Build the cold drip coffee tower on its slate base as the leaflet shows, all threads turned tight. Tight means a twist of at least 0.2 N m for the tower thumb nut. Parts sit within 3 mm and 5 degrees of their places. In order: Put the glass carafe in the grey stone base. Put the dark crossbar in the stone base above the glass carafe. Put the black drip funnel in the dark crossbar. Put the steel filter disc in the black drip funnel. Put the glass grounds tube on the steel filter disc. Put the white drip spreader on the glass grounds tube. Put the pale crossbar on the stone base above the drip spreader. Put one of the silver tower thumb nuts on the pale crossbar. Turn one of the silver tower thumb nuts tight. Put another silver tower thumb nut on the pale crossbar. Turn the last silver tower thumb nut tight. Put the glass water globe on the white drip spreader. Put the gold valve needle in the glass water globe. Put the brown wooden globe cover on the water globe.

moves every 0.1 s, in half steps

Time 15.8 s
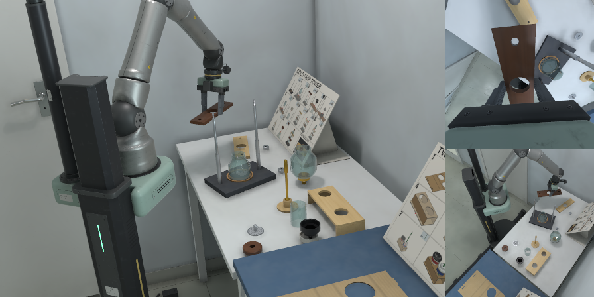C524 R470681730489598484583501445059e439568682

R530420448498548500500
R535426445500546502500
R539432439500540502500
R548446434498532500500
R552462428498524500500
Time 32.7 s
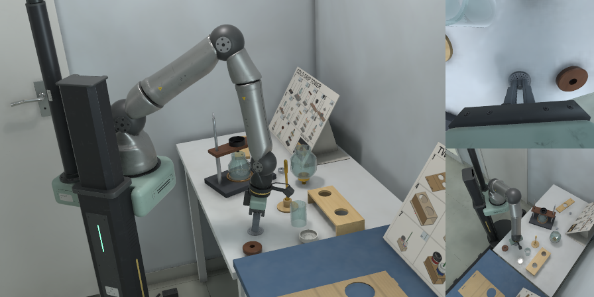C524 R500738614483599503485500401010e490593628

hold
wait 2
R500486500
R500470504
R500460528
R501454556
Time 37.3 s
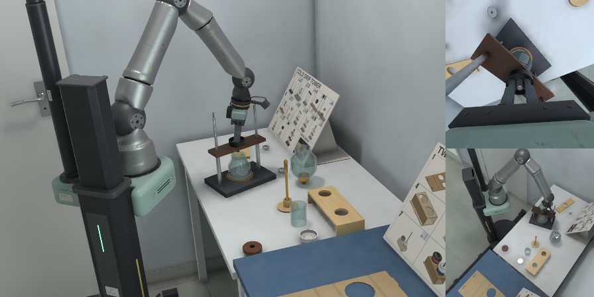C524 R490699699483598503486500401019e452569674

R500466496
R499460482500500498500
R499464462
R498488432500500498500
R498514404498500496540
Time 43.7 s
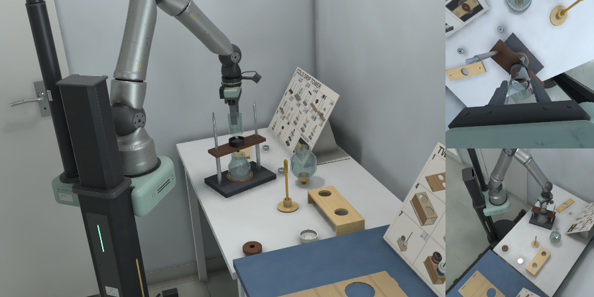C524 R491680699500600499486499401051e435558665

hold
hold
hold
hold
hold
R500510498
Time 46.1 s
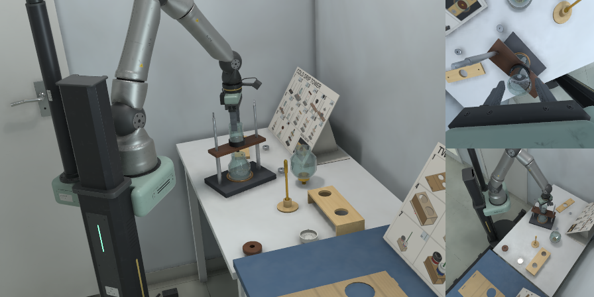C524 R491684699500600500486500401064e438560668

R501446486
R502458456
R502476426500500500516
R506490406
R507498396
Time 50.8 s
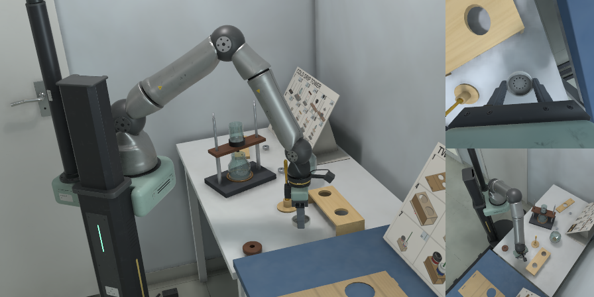C524 R533726605500600500486500401054e490594628

R446436566
R446434568
R446434570
R446434570
R446434568
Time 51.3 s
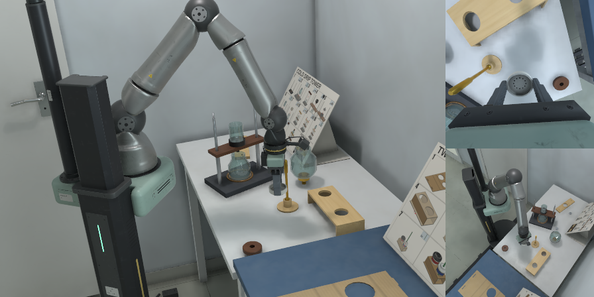C524 R518708625500600500486500401054e474575642

R446434568
R446434568
R446434568
R446434568
R448436568
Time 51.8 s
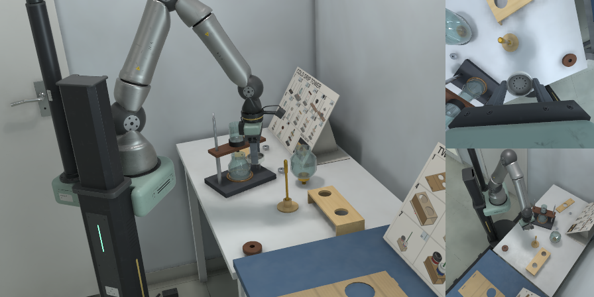C524 R504689644500600500486500401054e451560650

R450438570
R453442578
R457450587
R468464596
R478476603
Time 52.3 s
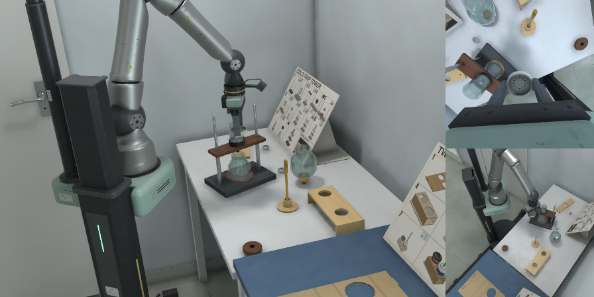C524 R493676668500600500486500401054e431553650

R487488607
R491496608
R495500606
R494502598
R496510570
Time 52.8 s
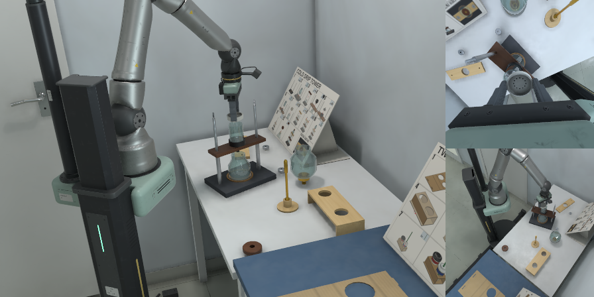C524 R491675696500600499486499401054e432556661

R499518536
R499514512
R500504502
hold
hold
R500510500
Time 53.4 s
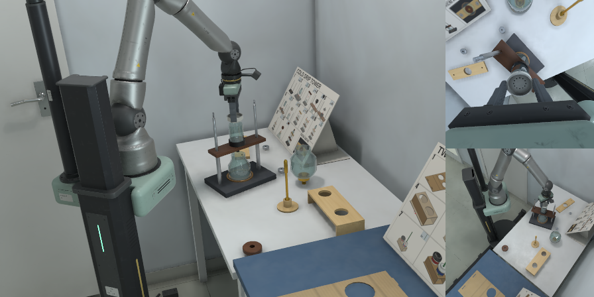C524 R491677699500600500486500401054e434557664

R500520500500498500500
R502522500
R502518498
R500512500
R498504500
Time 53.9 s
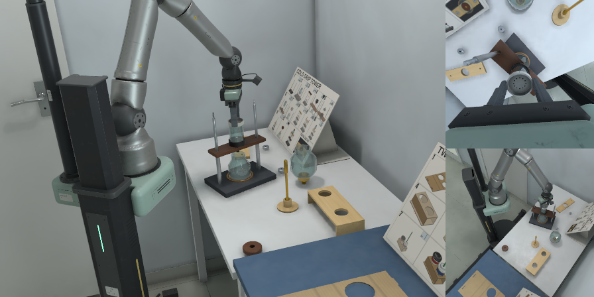C524 R491682699500600500486500401054e436559667

hold
hold
R500500500500500500513
hold
hold
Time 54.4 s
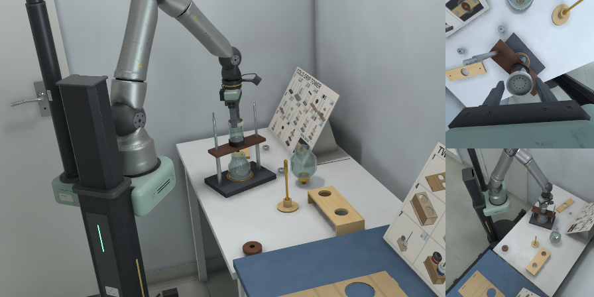C524 R491682699500600500486500401067e436559667

hold
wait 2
R500484502
R498468504500498500500
R489462517500486500500
R479466536500472500500
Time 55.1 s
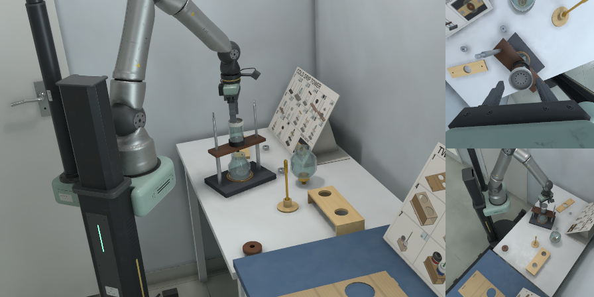C524 R490677700500600500491500400067e433557664

R467482558500458500500
R460502573500446500500
R467524582500442500500
R479538585500440500500
R493554582500442500500
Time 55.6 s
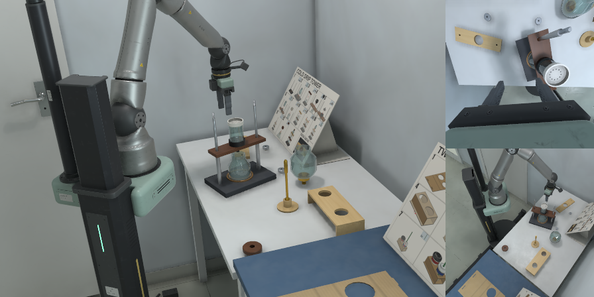C524 R482679720500600500540500408067e434560672

R504566579500446500516
R514572575502450500500
R518574572502454500500
R520576570500454500500
R520578572500454500500
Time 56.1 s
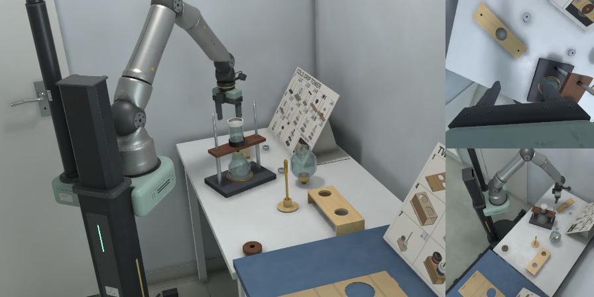C524 R485699741500600499579500438083e446576690

R520576572502454500500
R520576570502454500500
R520576570502454498500
R520576570502454498500
R520574570502454500500
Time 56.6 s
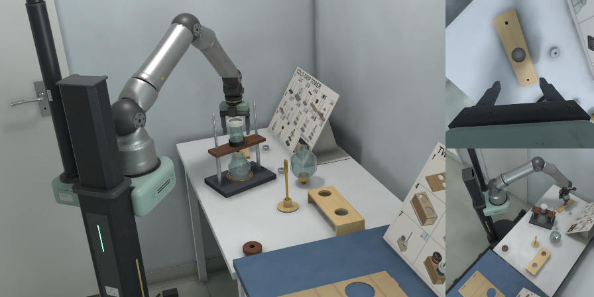C524 R491720761500600500598500479083e457599704

R519570564502458500500
R513556543502472498500
R508538521500486498500
R503518506
hold
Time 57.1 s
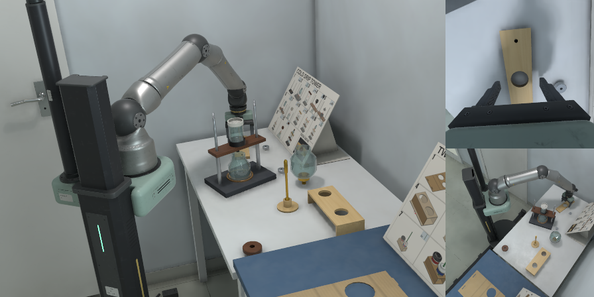C524 R494733771500600499600500502083e461616710

hold
hold
R502512502
R502524502
R500530502
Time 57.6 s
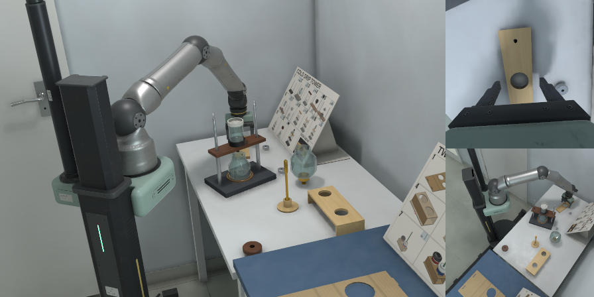C524 R494736771500600500600500502083e462618711

R500526500
R500516500
hold
hold
R500500500500500500461
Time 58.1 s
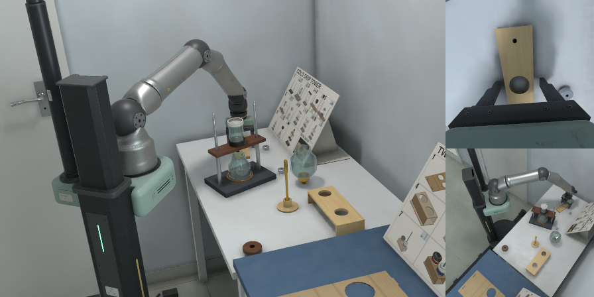C524 R494739771500600500600500502083e462621711

hold
hold
hold
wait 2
R500484498
R498464494500502500500
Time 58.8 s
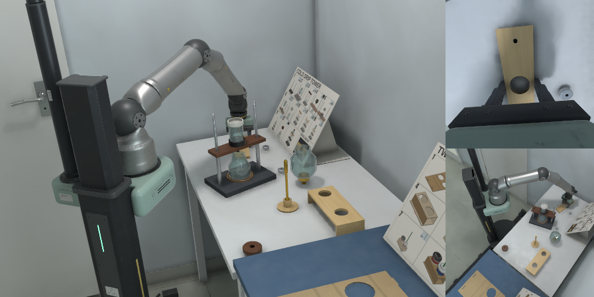C524 R494738771500600500600500502059e462620711

R492442475500510500500
R488428455500518500500
R485416441500522500500
R483412436500524502500
R483412436500526502500
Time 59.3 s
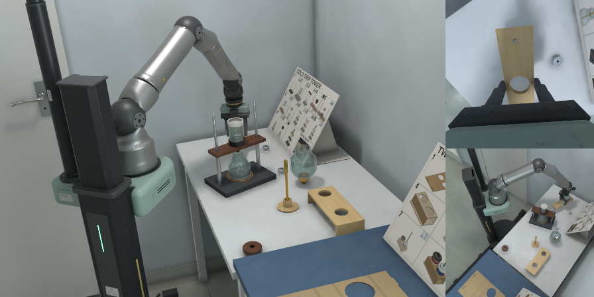C524 R490718759500600501599500485059e458597702

R483412436498526500500
R483412436498524500500
R483410436498524502500
R483410434498526502500
R483412436498526500500
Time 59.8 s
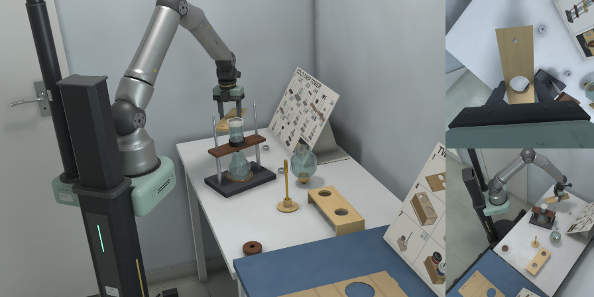C524 R485694741500600500592500461059e447574686

R483412436498524500500
R483412436500526502500
R487412433500528502500
R494416429498528500500
R507430420498532500500
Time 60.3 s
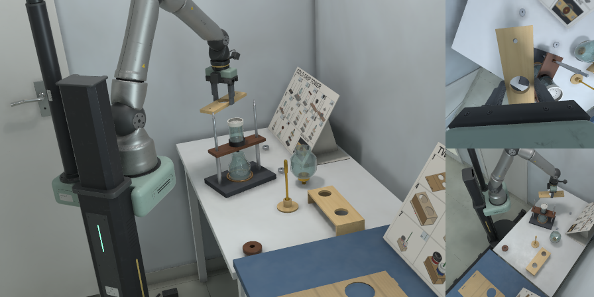C524 R481670723500600500579500439059e434558666

R521446411500538502500
R540466409500540502500
R545484415498538500500
R535502443498528500500
R519514469500514500500
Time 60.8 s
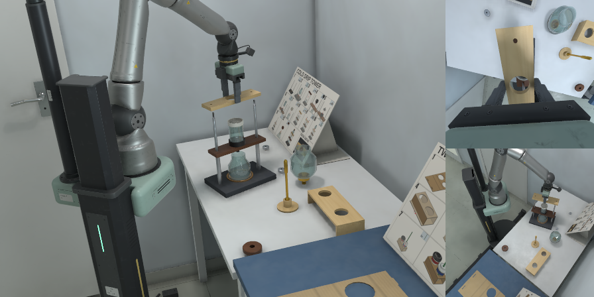C524 R490662701499600500555500416059e430554655

R509512489
R502504496498502500500
R500500500
hold
hold
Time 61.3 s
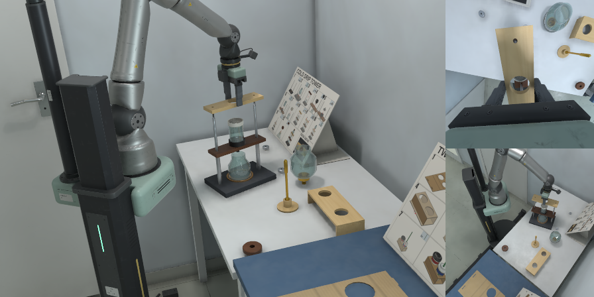C524 R491664699500600499552500415059e431554655

R500508500
R500516500500498500500
R500520500
R500522500
R500522500
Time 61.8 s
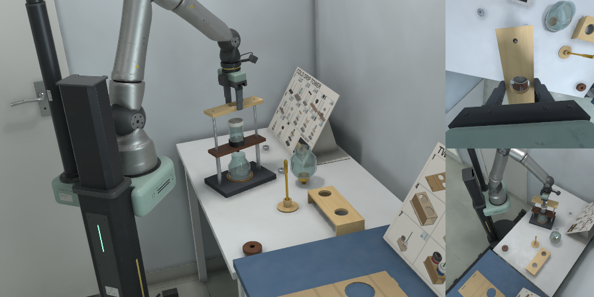C524 R491668699500600499553500415059e433555657

R500518500
R500510500
hold
hold
R500502500500500500515
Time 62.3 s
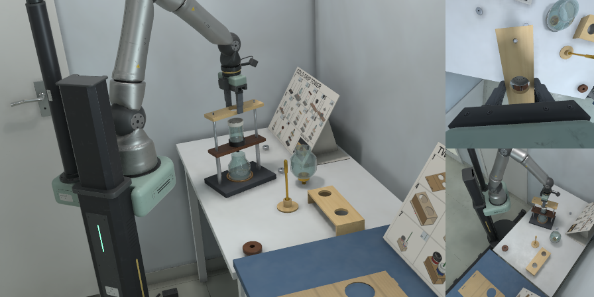C524 R491671699500600499553500415059e434556658

hold
hold
hold
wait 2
R500484500
R502468498500498500500
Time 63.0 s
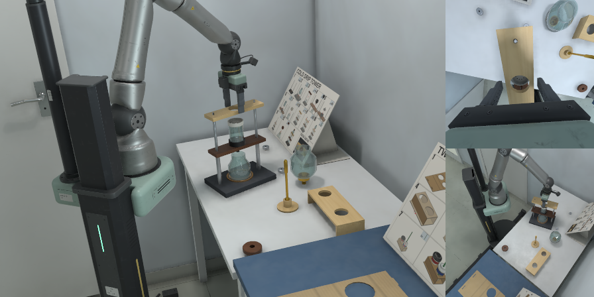C524 R491669699500600499553500415074e433555657

R513462491502486498500
R526468482502470498476
R537480471502456498500
R547494466502446498500
R551500464502442498500
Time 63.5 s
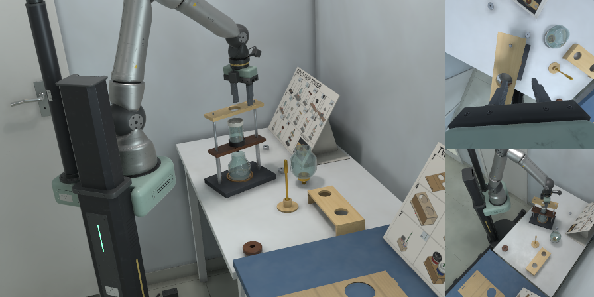C524 R500663692501600502581500441050e433554653

R549500464502442498500
R547500464504442496500
R547502466504442498500
R546508472504442498500
R546516482504442498500
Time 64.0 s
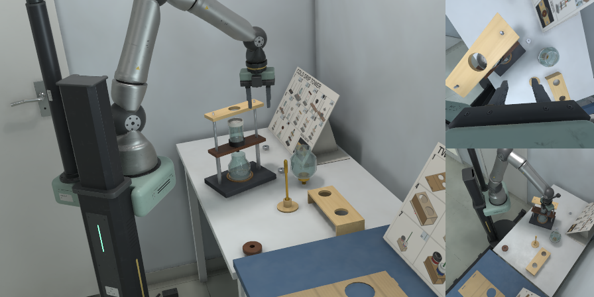C524 R513664683500600506600500493050e441556651

R541530495504442500500
R535544509504442500500
R530560527504442500500
R527570538504442500500
R526580548504442500500
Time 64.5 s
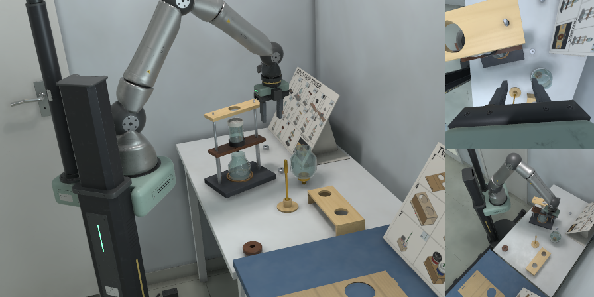C524 R522680689495599509588501548050e457565654

R524584552504444500500
R522584554504446502500
R520584554504446502500
R520586552504446502500
R520588548502448502500
